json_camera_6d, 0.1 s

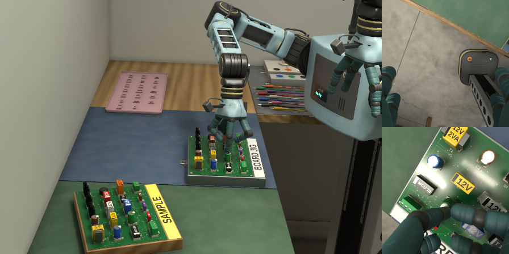R 103 54 1570, -4 99 14, -59 -14 79, 0, tips 1 0 132, 19 13 106, -19 13 105, -19 -13 106. L 339 -58 1159, -5 91 41, -44 -38 81, 112, tips 19 66 131, 19 -66 131, -19 -66 131, -19 66 131. Base. Camera 755, 5 -91 -40
{"right": {"position": [0.103, 0.054, 1.570], "rotation": [-0.805, 0.050, -0.591, -0.591, -0.143, 0.794], "gripper": 0.000, "thumb": [0.001, 0.000, 0.132], "index": [0.019, 0.013, 0.106], "middle": [-0.019, 0.013, 0.105], "ring": [-0.019, -0.013, 0.106]}, "left": {"position": [0.339, -0.058, 1.159], "rotation": [-0.896, 0.141, -0.421, -0.442, -0.383, 0.811], "gripper": 0.112, "thumb": [0.019, 0.066, 0.131], "index": [0.019, -0.066, 0.131], "middle": [-0.019, -0.066, 0.131], "ring": [-0.019, 0.066, 0.131]}, "base": [0.000, 0.000, 0.000]}

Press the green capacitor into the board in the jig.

{"right": {"position": [0.100, 0.058, 1.550], "rotation": [-0.807, 0.060, -0.588, -0.589, -0.151, 0.794], "gripper": 0.000, "thumb": [0.001, 0.001, 0.132], "index": [0.019, 0.013, 0.106], "middle": [-0.019, 0.013, 0.105], "ring": [-0.019, -0.012, 0.105]}, "left": {"position": [0.336, -0.057, 1.158], "rotation": [-0.896, 0.144, -0.420, -0.442, -0.383, 0.811], "gripper": 0.112, "thumb": [0.019, 0.066, 0.131], "index": [0.019, -0.066, 0.131], "middle": [-0.019, -0.066, 0.131], "ring": [-0.019, 0.066, 0.131]}, "base": [0.000, 0.000, 0.000]}
